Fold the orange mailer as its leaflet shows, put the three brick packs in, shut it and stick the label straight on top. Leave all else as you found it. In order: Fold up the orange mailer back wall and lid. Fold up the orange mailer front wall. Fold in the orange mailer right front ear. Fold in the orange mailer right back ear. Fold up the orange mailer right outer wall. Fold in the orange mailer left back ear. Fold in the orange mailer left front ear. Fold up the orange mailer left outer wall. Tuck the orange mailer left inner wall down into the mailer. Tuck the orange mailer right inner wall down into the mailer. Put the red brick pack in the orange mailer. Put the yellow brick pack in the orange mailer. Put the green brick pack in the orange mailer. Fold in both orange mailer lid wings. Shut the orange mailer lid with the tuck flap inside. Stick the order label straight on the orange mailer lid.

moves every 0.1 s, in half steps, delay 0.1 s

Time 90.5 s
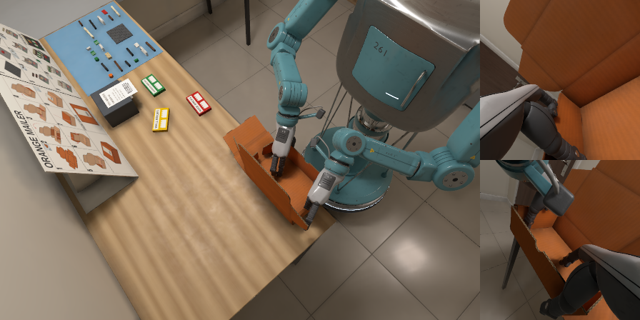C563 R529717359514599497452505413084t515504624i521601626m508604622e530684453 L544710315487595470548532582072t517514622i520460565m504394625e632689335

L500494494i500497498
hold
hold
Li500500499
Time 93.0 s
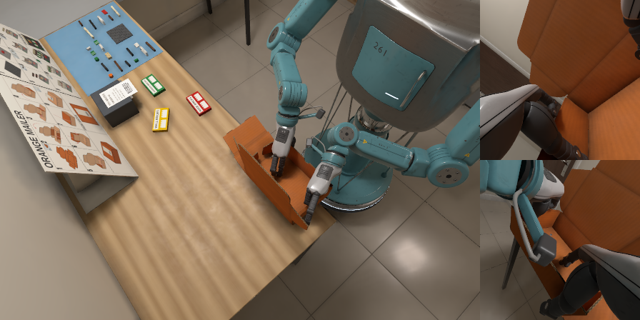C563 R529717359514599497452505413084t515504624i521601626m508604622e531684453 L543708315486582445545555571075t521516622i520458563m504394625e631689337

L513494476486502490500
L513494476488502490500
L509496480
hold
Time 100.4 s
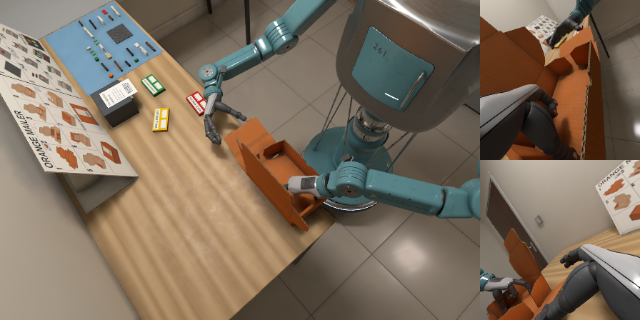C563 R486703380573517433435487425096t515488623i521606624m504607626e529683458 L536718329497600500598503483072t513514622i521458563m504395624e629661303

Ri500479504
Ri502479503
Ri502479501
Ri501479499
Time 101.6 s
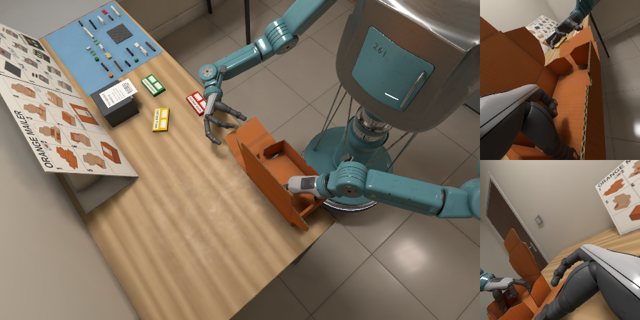C563 R486703380573517433435487425070t515488623i520539615m504607626e529683458 L536718329497600500598503483072t513514622i521458563m504395624e629661303

Ri499497495
Ri499497495
R498500500i500497495
Ri500497494
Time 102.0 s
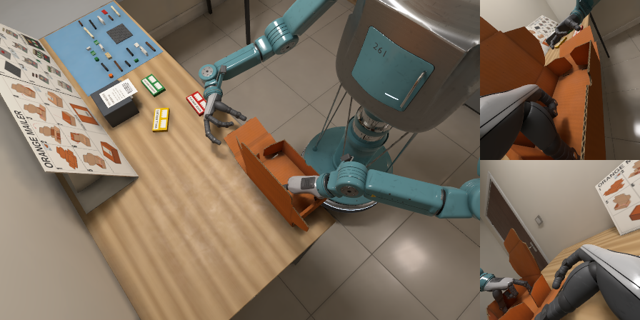C563 R486703380573517433435487425067t515488623i519533608m504607626e529683458 L536718329497600500598503483072t513514622i521458563m504395624e629661303

Ri500498495
Ri500498495
Ri500499495
Ri500499495 L508530500
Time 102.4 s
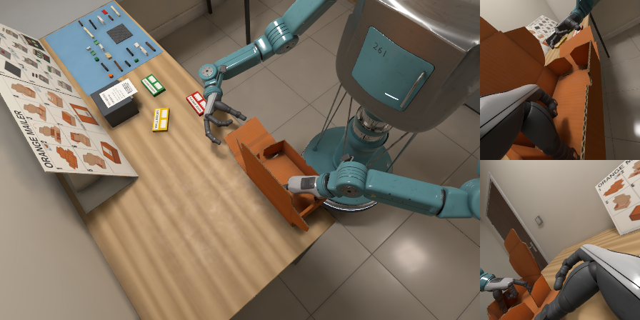C563 R486702380573517433435487425066t515488623i519531601m504607626e529683458 L536718329497600500598503483072t513514622i521458563m504395624e629661303

Ri500499495 L508534500
Ri500499494
Ri500500494
Ri500500495
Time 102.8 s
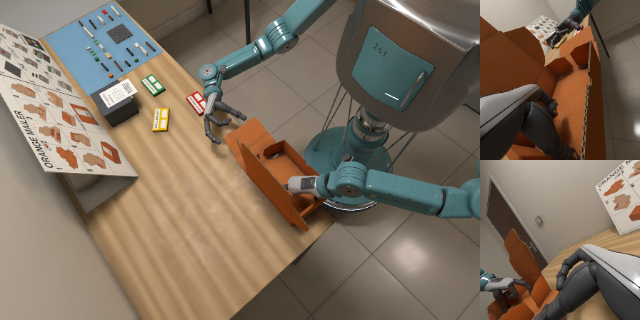C563 R486702380572517433435487425065t515488623i519529593m504607626e529683458 L536718329496600500598503483073t513514622i521458563m504395624e629661303

Ri500500495
Ri500501494
R504516490i500501495 L510536500
R515544474498502502500i500501495
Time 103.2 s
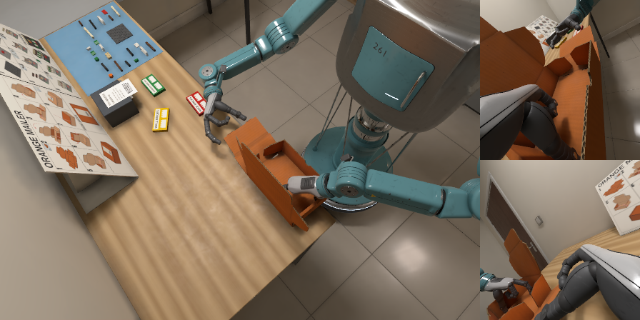C563 R486702380572517433435487425065t515488623i519529586m504607626e529683458 L536718329496600500598503483073t513514622i521458563m504395624e629661303

R525554459500500502500i500501495
R538538443512494498500i500501495
R540514433520490497500i500502495
R534498435524488497500i500502495
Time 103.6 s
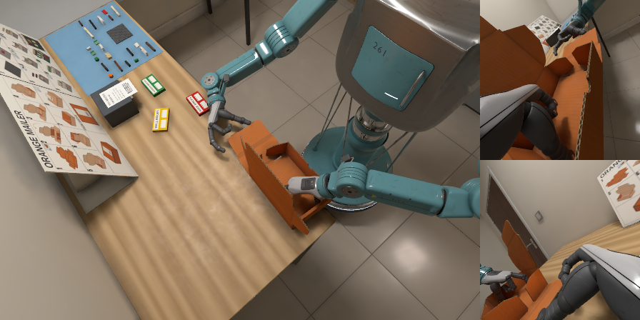C563 R489710376575519436437490423078t519476618i519531580m504607626e529683453 L536718328496600499598504483075t508516620i521458563m502394624e630661303

R528492441528488495500i500502495 L506536508
R521488451528488495500i501502495
R513482462528490493500i501503496 L508536506
R517482460528494491500i501503496
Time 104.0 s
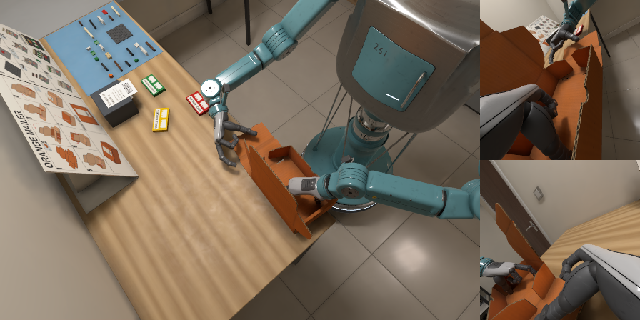C563 R496708364582528451447508416068t516487623i519534573m504607626e526680448 L536718328496600499598504483076t508517620i521458563m503393624e630661303

R523482455526502487500i500503496
R527484455527508483500i500503496
R525490465517514482500i500503496
R519498483498522486500i501504496
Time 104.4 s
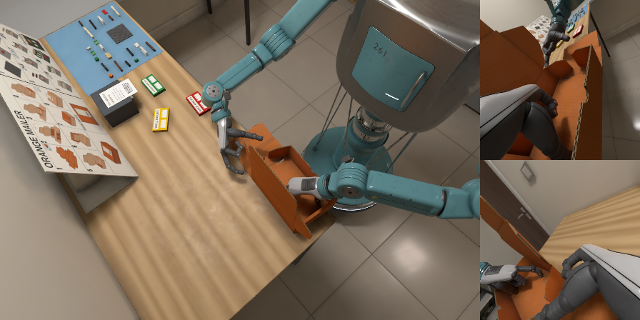C563 R502704356585529457449530420070t515488623i520538567m504607626e525679446 L536718328496600499598504483076t508517620i521458563m503393624e630661303

R512504498490520490500
R504502502492512494500
hold
hold
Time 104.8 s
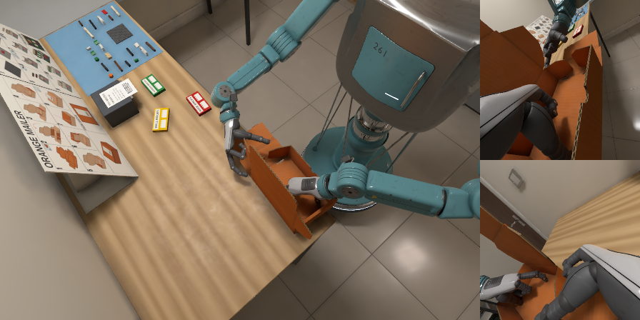C563 R505703354581521445441532426072t515488623i521542563m504607626e530684450 L536718328496600499598504483076t508517620i521458563m503393624e630661303

hold
hold
R496502510504508510500 L506528508504504492500
R495500520507516520500 L506520508504506492500
R499500524507520524500 L504514508504508492500
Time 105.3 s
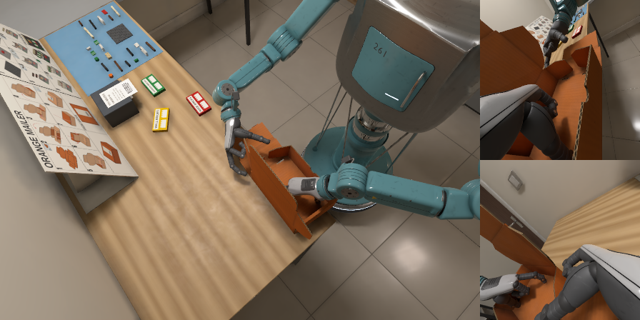C563 R504703356576529442435530430072t515488623i521542563m504607626e532685455 L536718328497600500598503481075t510516621i521458563m502392623e630661303

R501498522505520524500 L502508508504508492500
R503498518507520524500 L504508504502508492500t502498501
R504498516507520524500 L504508498t500499500
R506498512507520526500 L508508494t501499500
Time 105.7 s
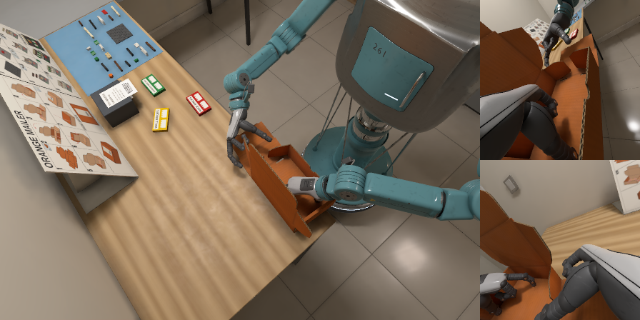C563 R504703360559545433421520442072t515488623i521542563m504607626e537688465 L536718328499600501597501476074t513513622i521458563m503391624e628660302

R506498510505520526500 L512508488
R506498506505516520500 L512510488
L508510492500500496500
R500502500500502502500
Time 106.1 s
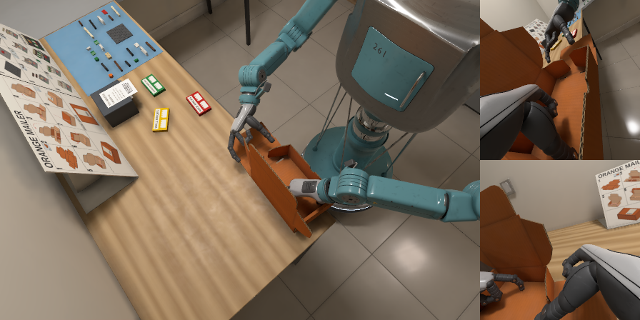C563 R504703361545554429413510452072t515488623i521542563m504607626e542690468 L537718327499600502597501476074t514512622i521458563m505389624e630659302

R498504500
hold
R500500500 L500500500500500500500
hold
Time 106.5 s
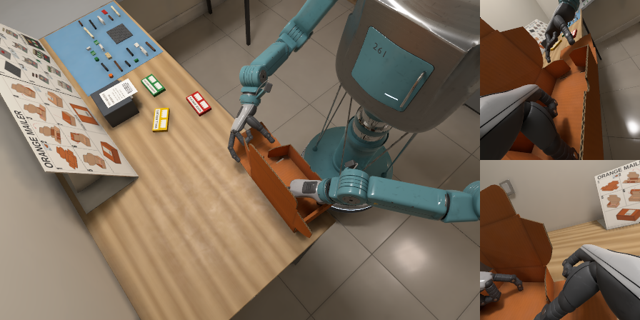C563 R504703361545554429413509452072t515488623i521542563m504607626e543690468 L538718327499600501597502475073t514512622i521458563m505391624e630659302

hold
L500502500
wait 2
R500502502502504506500 L500500494
R502502504504510514500 L502498488498498500500
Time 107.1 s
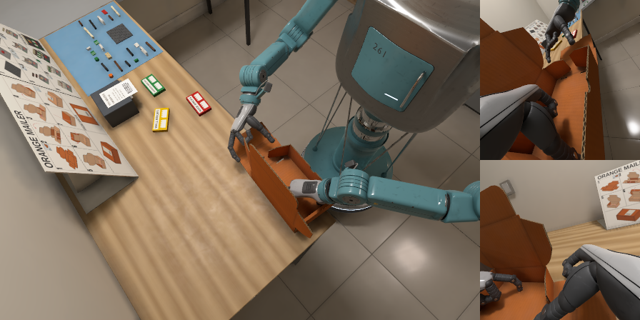C563 R504703361545554429413509452072t515488623i521542563m504607626e543690468 L537718327499600501597502475072t514512622i521458563m504393625e630659302

R506500504505516520500 L502502488
R508498504505520522500 L502508494
R508500504507522524500 L502514498
R506502502507520524500 L504518498
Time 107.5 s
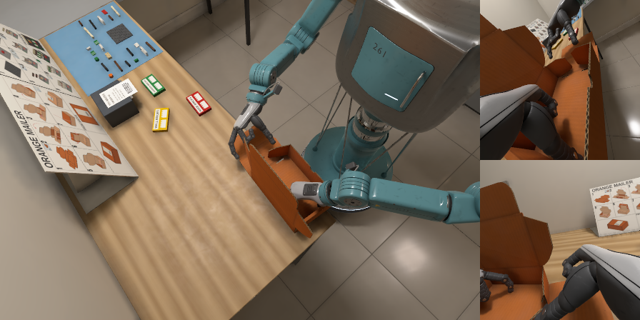C563 R505703362527563427407497464072t515488623i521542563m504607626e553694466 L538718325498600501597502476072t514512622i521458563m505394625e631659301

R508514494505514518500e540512487 L504524500
R512530486e518504497 L506530500
R513530478502502502500e502500496 L508532500
R511514474e494500490
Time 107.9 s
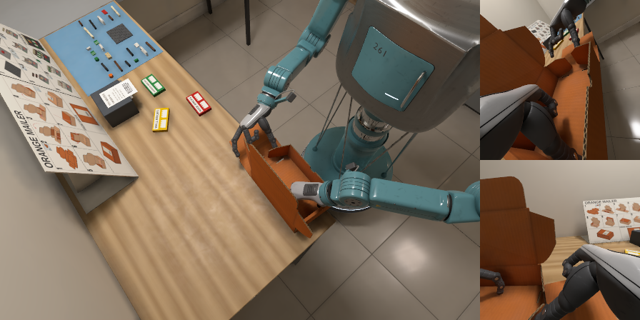C563 R507707361513567427405488471072t515488623i521542563m504607626e559695465 L537718325497600500597503476072t513514622i521458563m505394624e631659302

R509504472e492502486
R507502472e492502486
R505500480e494500490
hold
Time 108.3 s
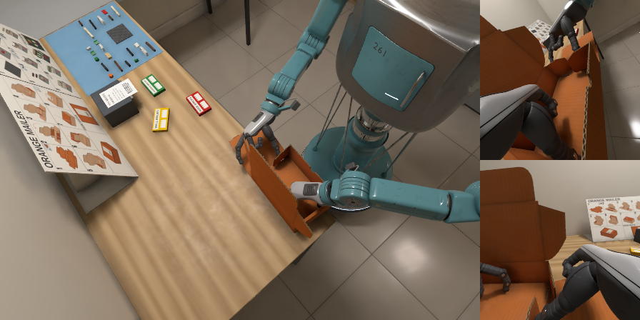C563 R509708356513567427405488472072t515488623i521542563m504607626e557695462 L537718325497600500597503476072t513514622i521458563m504394624e631659301

hold
R500508494512492502500
R502512488524484507500
R502514486530480509500
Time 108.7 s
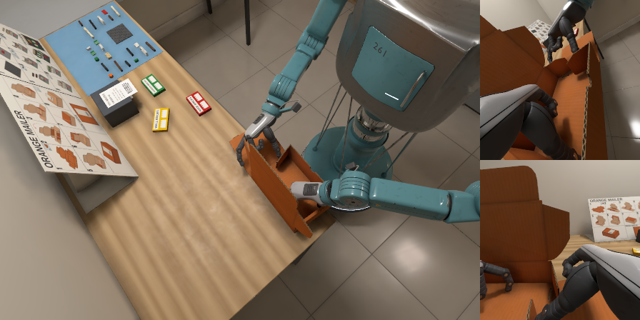C563 R510709355515571432406488467071t515488623i521542563m504607626e553694461 L537718325497600500597503476072t513514622i521458563m504394624e631659302

R504516486532480509500
R506518488532482509500
R506518488532482509500
R508520488532480507500
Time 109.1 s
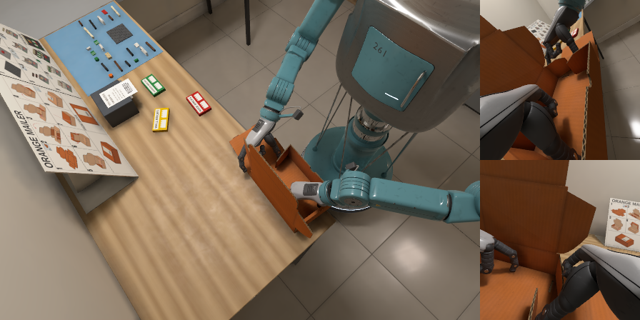C563 R511712353517584449412490454071t515488623i521542563m504607626e546692457 L537718325497600500597503476072t513514622i521458563m505394624e631659302

R508520488530482507500
R504514492518488505500i499500500
R502506496i499501501
hold
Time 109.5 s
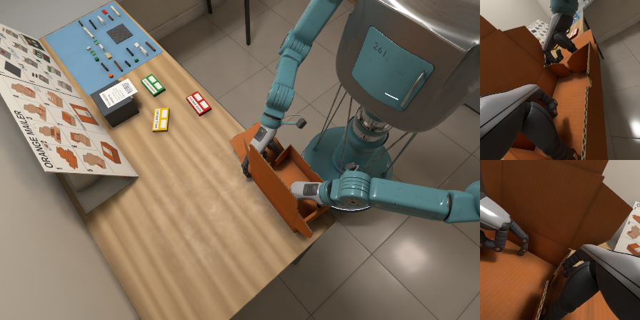C563 R513716352518593469419496442071t515488623i521542563m504607626e540689451 L537718325497600500597503476072t513514622i521458563m505394624e631659302

hold
hold
R492492502488508496500i501499499
R484484506476516493500
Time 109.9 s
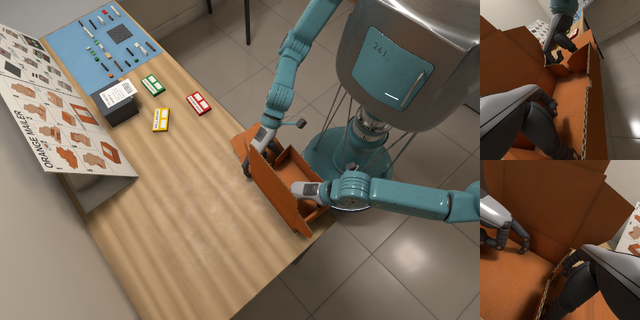C563 R513716353518593468419496442072t515488623i520543564m504607626e541690452 L537718325497600500597503476072t513514622i521458563m505394624e631659302

R475476517472514491500
R467466527472508487500
R463468531476502487500
R475484519
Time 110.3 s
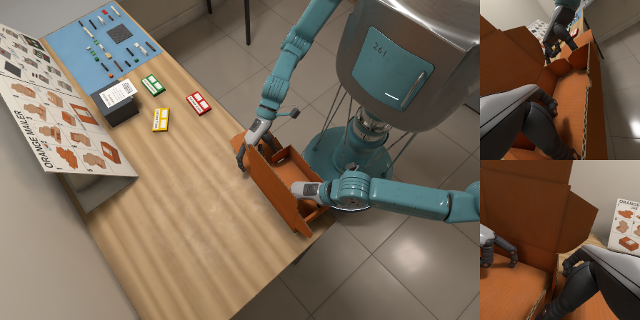C563 R508710356521584451414492450071t515488623i521542563m504607626e542691459 L537718325497600500597503476072t513514622i521458563m505394624e631659302

hold
hold
R498502498 L498502498500500500500
hold
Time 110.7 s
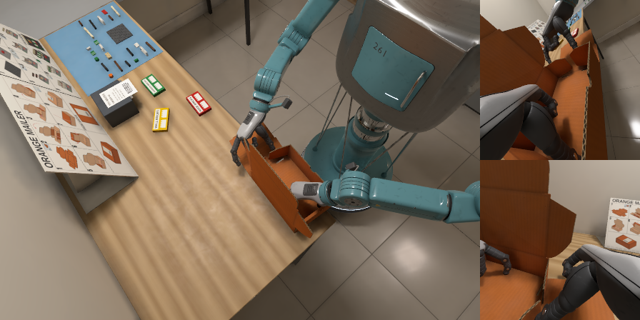C563 R505708358523581446414492450071t515488623i521542563m504607626e541690462 L537718325497600500597503476072t513514622i521458563m505394624e631659302

hold
hold
hold
R479486519490496494500 L506518502502500498500
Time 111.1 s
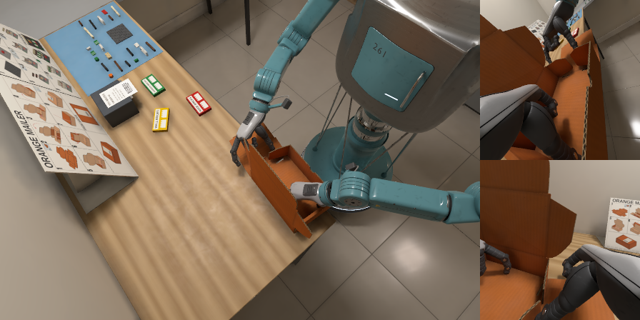C563 R505708358523581446414492450071t515488623i521542563m504607626e541690462 L537718324497600500597503476072t514513622i521458563m504393625e631659301

R461472539480492489500 L510532502502500496500
R450472551476488485500 L510534502
R447478548474486483500 L510530502
R445482544470486483500 L510518500
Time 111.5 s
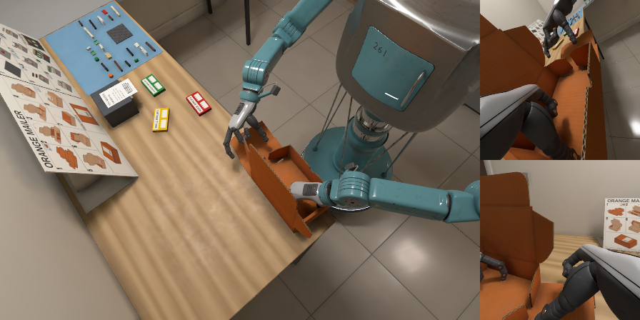C563 R498702366533571438416492446071t515488623i521542563m504607626e533683475 L537718325497600500597503476073t513513622i521458563m503393624e631659302

R447488542471488481500 L510502500
R451494541473488481500 L510498496
R455502539471488481500 L510498492
R459520537471488481500 L506506492
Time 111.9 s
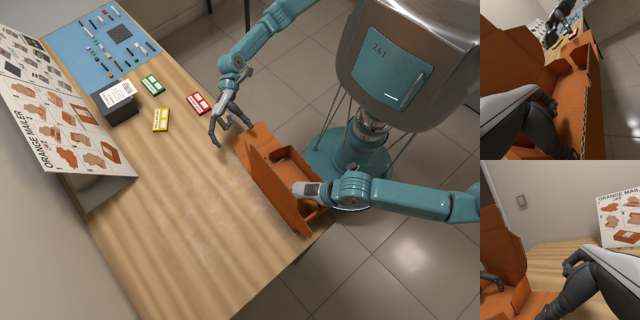C563 R488699374546554430420491441071t515488623i521542563m504607626e528678480 L539718324498600501597502476072t513512622i521458563m504392625e632659301

R465534529470488483500 L502514496
R482526515480492489500 L502516498
R508492492508504504500 L500500500500500500500
R512484488
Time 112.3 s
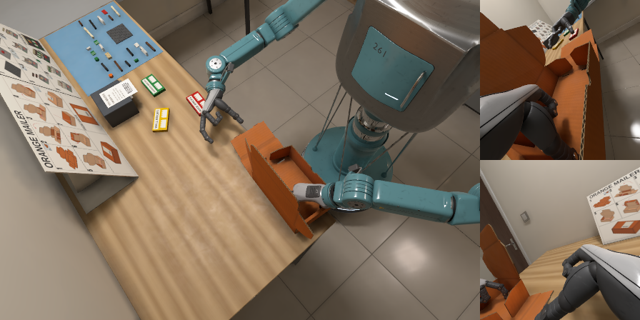C563 R482703380557534425424488437071t515488623i521542563m504607626e530682472 L539718323497600501597503476072t514513622i521458563m505393625e633659301

hold
hold
hold
R494508508494496496500 L500506498500500498500
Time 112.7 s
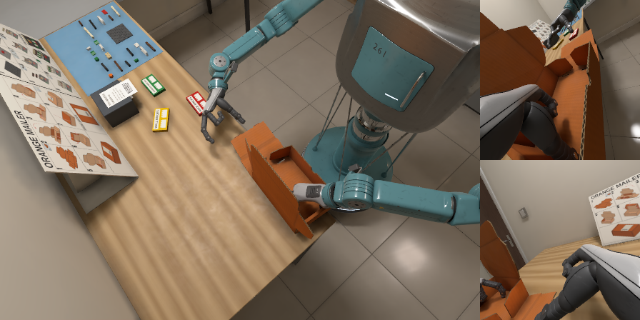C563 R483701378553541426422489438071t515488623i521542563m504607626e530681476 L539718323497600501597503476072t514513622i521458563m504394625e633659301

R488518512486492492500 L502512498500500496500
R488538504480490489500 L502522498
R496550496478490487500 L502530498
R500534494484494492500 L504532498
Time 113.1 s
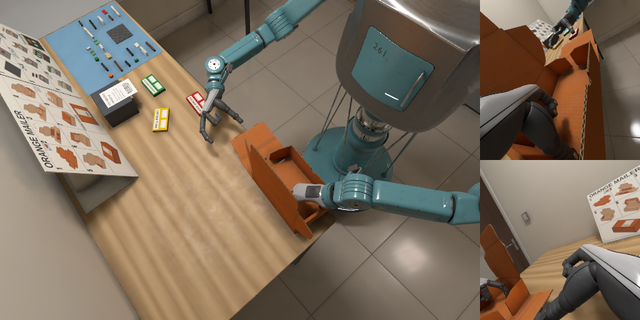C563 R481706380560529425425487435071t515488623i521542563m504607626e529683466 L539718323497600501597503476073t514514622i521458563m505394624e632659301

R500514496
hold
R498504498
hold
